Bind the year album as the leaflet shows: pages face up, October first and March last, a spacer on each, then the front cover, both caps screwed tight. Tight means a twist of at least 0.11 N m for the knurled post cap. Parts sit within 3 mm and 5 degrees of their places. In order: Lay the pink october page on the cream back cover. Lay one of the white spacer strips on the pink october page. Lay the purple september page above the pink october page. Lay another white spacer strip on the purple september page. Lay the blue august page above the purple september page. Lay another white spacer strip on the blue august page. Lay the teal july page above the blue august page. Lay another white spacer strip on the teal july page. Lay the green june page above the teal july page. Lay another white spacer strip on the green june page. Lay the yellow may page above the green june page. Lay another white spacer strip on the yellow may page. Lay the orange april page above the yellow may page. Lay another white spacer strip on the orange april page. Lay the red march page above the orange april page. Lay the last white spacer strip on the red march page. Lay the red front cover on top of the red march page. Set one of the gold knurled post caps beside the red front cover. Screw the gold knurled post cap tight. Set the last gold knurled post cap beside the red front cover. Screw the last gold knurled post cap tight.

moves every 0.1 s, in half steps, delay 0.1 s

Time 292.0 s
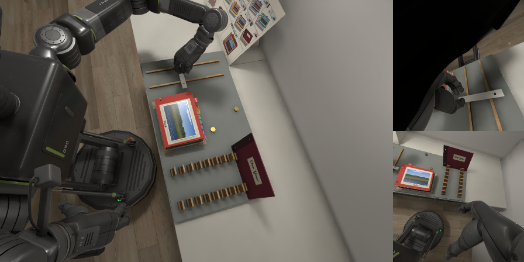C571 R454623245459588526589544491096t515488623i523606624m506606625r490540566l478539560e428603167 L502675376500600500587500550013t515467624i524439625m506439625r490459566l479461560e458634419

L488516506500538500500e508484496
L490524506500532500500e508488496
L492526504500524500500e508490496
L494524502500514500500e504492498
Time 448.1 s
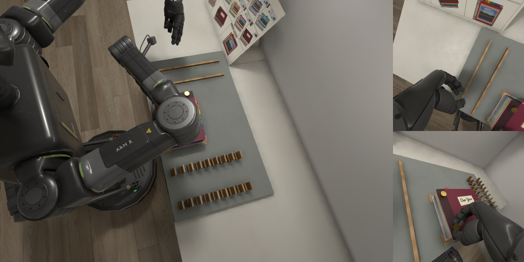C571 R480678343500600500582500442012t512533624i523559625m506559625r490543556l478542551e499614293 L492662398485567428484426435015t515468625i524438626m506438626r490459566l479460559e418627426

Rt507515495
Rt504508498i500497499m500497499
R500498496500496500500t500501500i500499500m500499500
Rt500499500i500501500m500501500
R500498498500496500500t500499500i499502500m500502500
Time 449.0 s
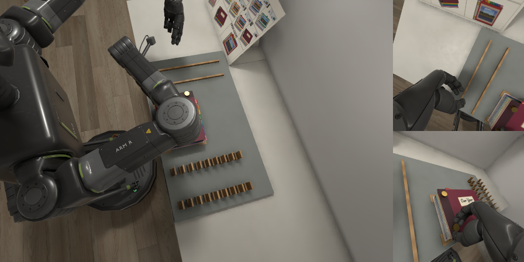C571 R480678343500600500583500445021t512528625i523564625m506564626r490543556l478542551e499614293 L492662398485567428484426435015t515468625i524438626m506438626r490459566l479460559e418627426

Rt503498500i500504500r500499505l500498504
R498498498500498500500m500501500r500499503l501499505
R498498498500482500500r500500502l501499504
R498498496500460500500r500500502l501499504e505480484
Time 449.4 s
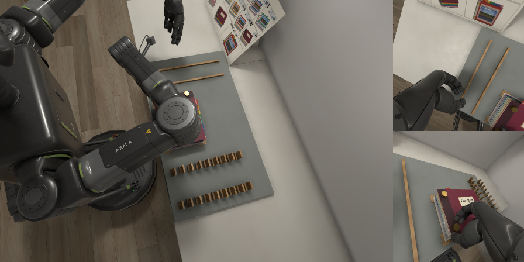C571 R480678343500600500586500449027t514526624i523568625m506568626r490541562l479539557e499613293 L492662398485567428484426435015t515468625i524438626m506438626r490459566l479460559e418627426

R500498496500430500500r500500502l500500502
R500498496500406500500r500500502l500500501
R500498496500396500500r500500502e525472433
R500498498502392500500
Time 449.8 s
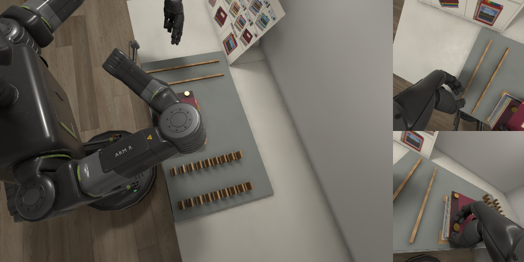C571 R480679343500600499600500505027t514526624i523568625m506568626r490541564l479539559e502608284 L492662398485567428484426435015t515468625i524438626m506438626r490459566l479460559e418627426

R500496498502390500500r500499501
R498498496500392502500r500499501e526496399
R498498496500392500500
R498498498502392500500e514500399
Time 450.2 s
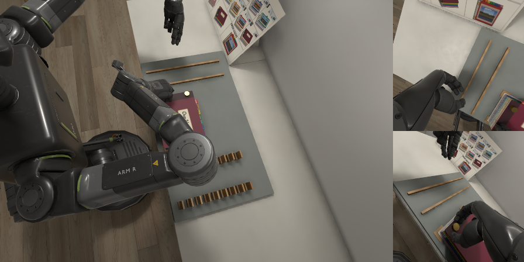C571 R480679343500600499568501573027t514526624i523568625m506568626r490540566l479539559e508606264 L492662398485567428484426435015t515468625i524438626m506438626r490459566l479460559e418627426

R500496498502400502500
R500498498500408502500
R500498498500418502500
R502498498502426502500
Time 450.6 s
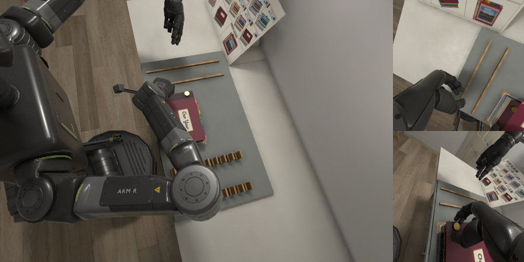C571 R480679343501600498508502600027t515526624i523568625m506568625r490540566l479539559e508605251 L492662398485567428484426435015t515468625i524438626m506438626r490459566l479460559e418627426

R502496500502434502500
R502498500502438502500
R498498500502440500500
R498498498502446500500
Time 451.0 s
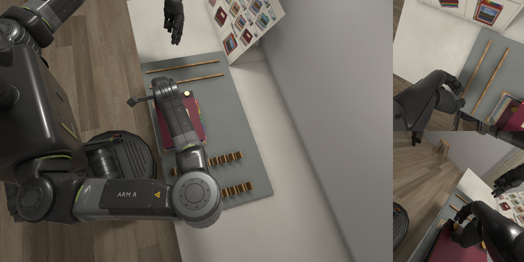C571 R480678343500600500465501594027t515526624i523568625m506568626r490540566l479539559e509608249 L492662398485567428484426435015t515468625i524438626m506438626r490459566l479460559e418627426

R498496498500464500500
hold
hold
hold
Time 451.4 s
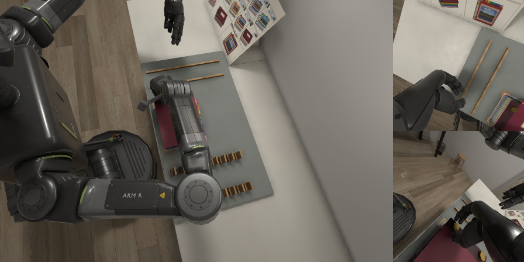C571 R480678343500600500450501587027t515526624i523568625m506568626r490540566l479539559e510613249 L492662398485567428484426435015t515468625i524438626m506438626r490459566l479460559e418627426

R498500498502504500500t500506500i500495500m500494500
R498502496502506500500
R498500496t500505500i500495500m500494500
Rt500505500i500495500m500494500
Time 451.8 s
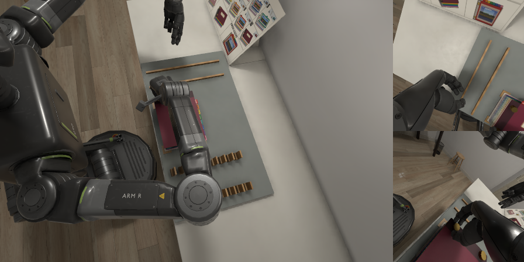C571 R480679343500600500453500588017t515531625i523563625m506562626r490540566l479539559e510612249 L492662398485567428484426435015t515468625i524438626m506438626r490459566l479460559e418627426

Rt500505500i500495500m500494500
Rt501500500i500495500m500499499
Rt501506498i500498499m500496498
Rt502517494i499494497m499492496r500501498l500501498
Rt503524491i498490496m499488495r500500497l501500497
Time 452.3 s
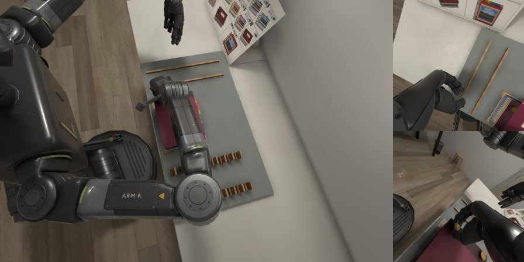C571 R480679343500600500453500588013t515532625i524559626m507560626r490540566l479539559e510612249 L492662398485567428484426435015t515468625i524438626m506438626r490459566l479460559e418627426

R498498498500502500500t502519493i498492497m499490495r500500497l501500497
R498498498500510500500t502518494m500490496r500500497l501501498e498486498
R498498498500522500500r500500497l500500498e494472502
R498498498500538500500r500500497l500500498
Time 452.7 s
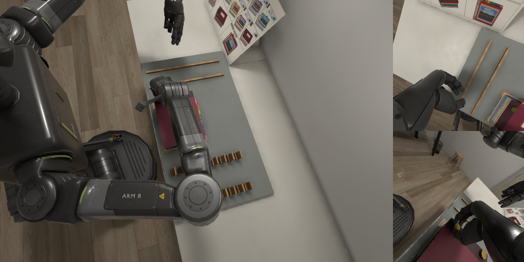C571 R480679343500600500457500590011t514534624i523559625m506560626r490540562l479540556e509609249 L492662398485567428484426435015t515468625i524438626m506438626r490459566l479460559e418627426

R500498498500552500500r500500497l500500498
R500498498500560500500t505521493i499492497m499488495r500501497l500501498e492472504 Le500500500
R500498498500562500500t506523491i498490496m499487493l500501498e500504504
R500498498500564500500t507525490i498489496m499485493
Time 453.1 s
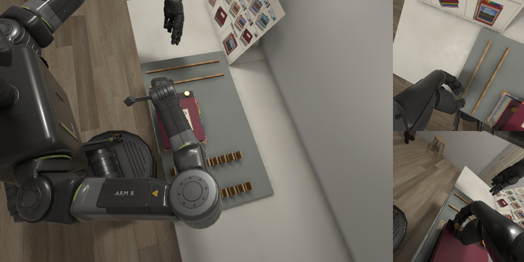C571 R479679343500600500491500600011t511534624i524558625m507560626r490541558l479540553e508604249 L492662398485567428484426435015t515468625i524438626m506438626r490459566l479460559e418627426

R502498498500566500500t509525490r499501499l500501499
R502498498500560500500l500501499
R500498498502546500500t512525490r500501499
R500498498500528500500
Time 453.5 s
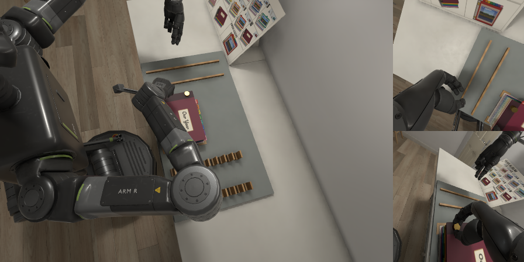C571 R479679343500600500532500595010t509534624i524557625m508561626r490542557l478541551e509607254 L492662398485567428484426435015t515468625i524438626m506438626r490459566l479460559e418627426

hold
R502498498500504500500i498492497m497483492r499501499
hold
hold
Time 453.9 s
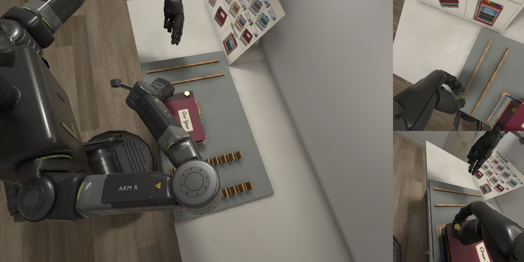C571 R479679343500600500540500592009t514534624i524557625m506559626r490543556l478542551e509607255 L492662398485567428484426435015t515468625i524438626m506438626r490459566l479460559e418627426

R500498498500498500500t505517494i498494498m500491496
R500498498500494500500t501504499i499498499m501499499
Rt500499500i500500499m501502500
Rt500498500i500501500m501502500
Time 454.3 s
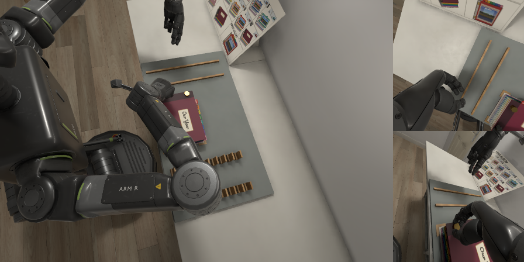C571 R479679343500600500538499593011t514533624i524558625m505560626r489543556l478542551e509607254 L492662398485567428484426435015t515468625i524438626m506438626r490459566l479460559e418627426

Rt500498500i500502500m500502500
Rt500498500i500502500m500503500
Rt501494500i500507500m500507500r500499502l500499501
Ri499508500r501497503l500499503
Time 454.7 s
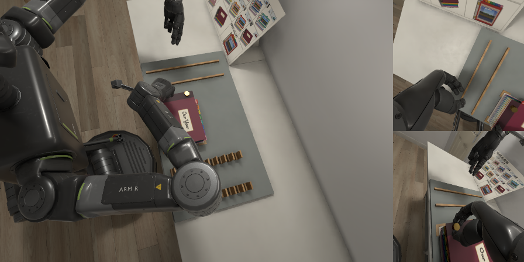C571 R480679343500600500538500593020t514529624i524562625m506565626r489542556l478541551e509607254 L492662398485567428484426435015t515468625i524438626m506438626r490459566l479460559e418627426

Ri499505501r501498506
Rt501499500m500501500r500499504l501499506
Rr500500503
Rr500500502l500500503
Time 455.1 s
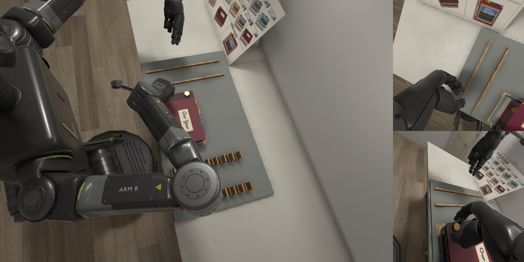C571 R480679343500600500538500593028t515526624i523568626m506568626r490540562l479540557e509607254 L492662398485567428484426435015t515468625i524438626m506438626r490459566l479460559e418627426

Rr500500502l500500502
R498498498r500500502
Rr500500502
Rr500500502l501499501
hold
R498498496500490500500
R498498496500474500500e497490484
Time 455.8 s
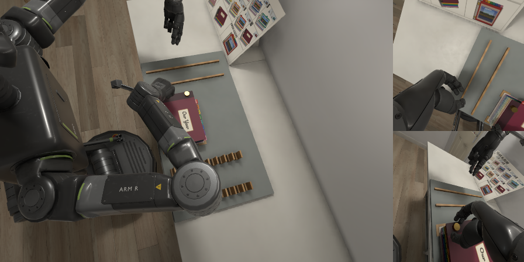C571 R479679343500600500537500593027t515526624i523567626m506568626r490540566l479539560e509607254 L492662398485567428484426435015t515468625i524438626m506438626r490459566l479460559e418627426

R500498496500458500500
R498498498500442500500
R498500498498432500500e492470488 Le500502500
R502498498500434500500
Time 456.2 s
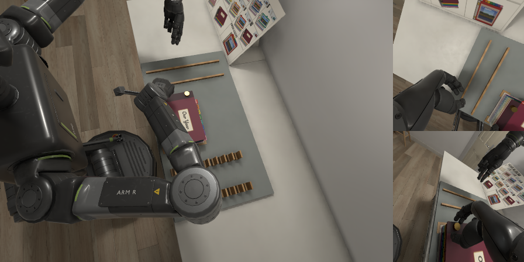C571 R479679343500600500505500600027t515526624i523567626m506568625r490540566l479539560e508603250 L492662398485567428484426435015t515468625i524438626m506438626r490459566l479460559e418627426

R502496500502436500500m501500500e504516494
R500498500502440500500e517566485
R498498498502446500500
R498500496500460500500
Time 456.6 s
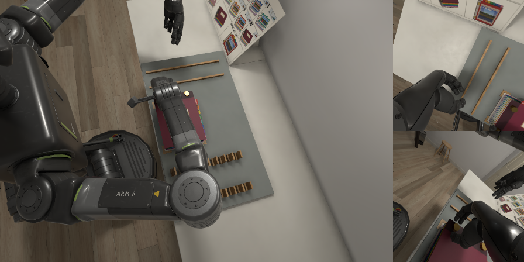C571 R479679343500600500463500593027t515526624i523567626m507568625r490540566l479539560e510611249 L492662398485567428484426435015t515468625i524438626m506438626r490459566l479460559e418627426

R500496498500478500500
hold
hold
R498498496
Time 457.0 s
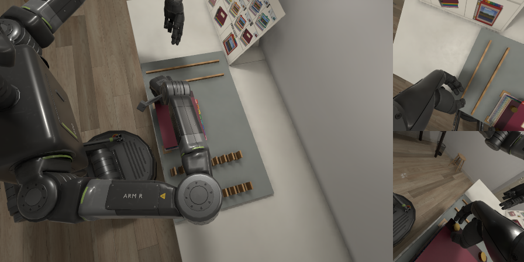C571 R479678343500600500450500587027t515526624i523567626m507568625r490540566l479539560e510614249 L492662398485567428484426435015t515468625i524438626m506438626r490459566l479460559e418627426

Rt500501500i500497500m500498500
R500500498500502500500t500504500i500494500m500495500
R500500498500506500500t500504500i500494500m500495500
Rt500504500i500494500m500495500
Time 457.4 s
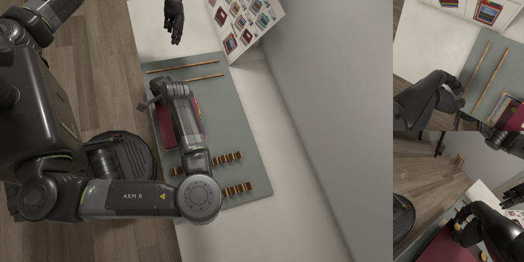C571 R479679343500600500452500588019t515529624i524563626m507564625r490540566l479539560e510613249 L492662398485567428484426435015t515468625i524438626m506438626r490459566l479460559e418627426

Rt500504500i500493500m500495500
Rt500504500i500493500m500497500
Rt500504500m499500499
Rt500507498i499495498m499495498l500500499
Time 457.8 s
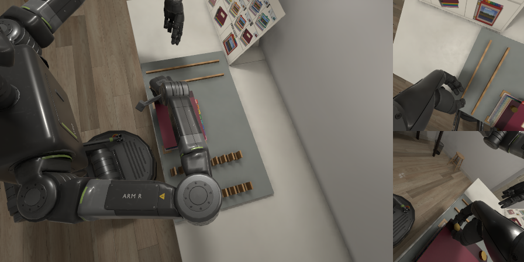C571 R479678343500600500452500588013t515531625i524557627m506562625r490540566l479539560e510613249 L492662398485567428484426435015t515468625i524438626m506438626r490459566l479460559e418627426

Rt501516494i498491496m499490496r500500497l500500497
Rt502521492i497488495m500488495
Rt501516494i498491496m500491496r500500497l501500497
R500498498500508500500i498491496r500500497l501501497
R500498498500518500500r500500497
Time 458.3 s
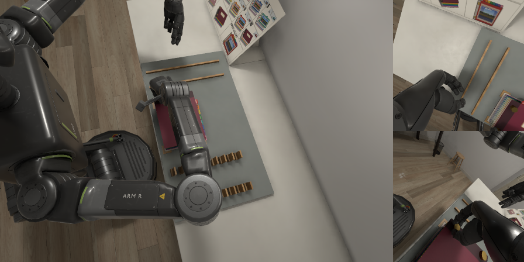C571 R479679343500600500453500588011t516533624i524557626m507560625r490540562l479539556e510613249 L492662398485567428484426435015t515468625i524438626m506438626r490459566l479460559e418627426

R500498496500536498500r500500497l500500498
R500498496500554498500t501517494r500500497l500500498
R500498496500562500500t503519493i498489496m499489495l500500498e490462504
R500498498500564500500t505521492i498488495m499488494r500501498l500501498
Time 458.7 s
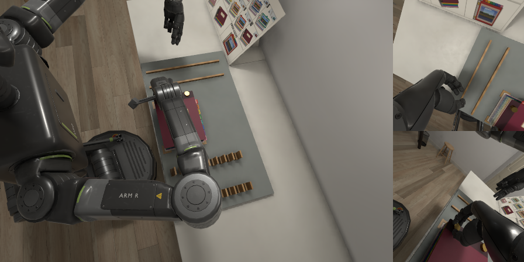C571 R479679343500600500480500598010t513534623i524556625m507561625r491540559l479540553e508605249 L492662398485567428484426435015t515468625i524438626m506438626r490459566l479460559e418627426

R500498498500564500500t506522492m499486494
R500496498500566500500t508522492l500501499
R502496498502558500500r499501499l500501499
R504498498502544498500t509523491i496491497m499483493
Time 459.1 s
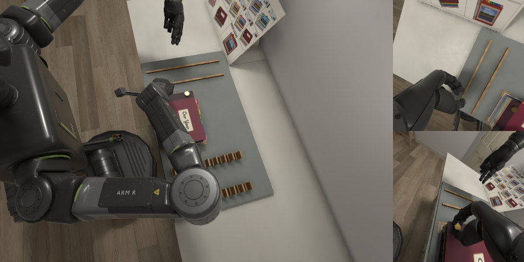C571 R479679343500600500524500597007t514535623i525552624m506562626r491541557l479541552e509606252 L492662398485567428484426435015t515468625i524438626m506438626r490459566l479460559e418626426

R504498498500526498500
Rr500502499
R508498496
Rt499519493m499481491
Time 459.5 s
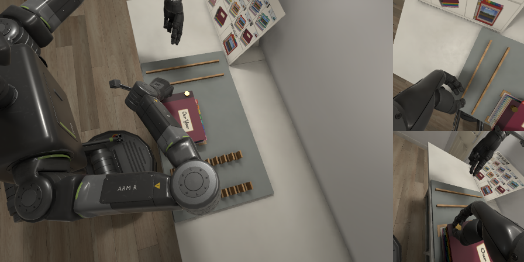C571 R478678343500600501538499593002t521539622i522551624m507561626r490542556l478541551e509607255 L492662398485567428484426435015t515468625i524438626m506438626r490459566l479460559e418626426

hold
R500498496500500500500
Rt495517493i499493497m497481491
hold
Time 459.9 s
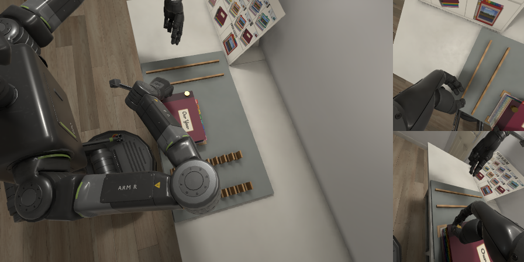C571 R478678344500600501538499593001t521539623i522550624m509561626r490543556l478541551e509607255 L492662398485567428484426435015t515468625i524438626m506438626r490459566l479460559e418626426

hold
R498498498500500500500
Rt494518492i499495498
Rt494517492i498492496m495483491
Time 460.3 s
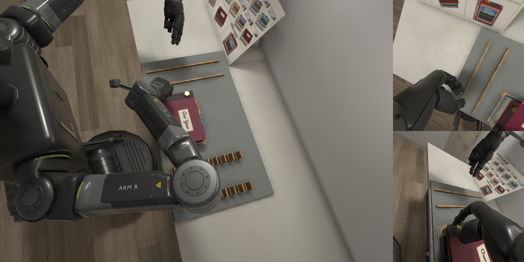C571 R478678344500600501538499592001t520539623i523550624m510560626r490543556l478541551e509607255 L492662398485567428484426435015t515468625i524438626m506438626r490459566l479460559e418626426

hold
R500498498500500500500
hold
Rt495517492
R500498496i499494497m497484492
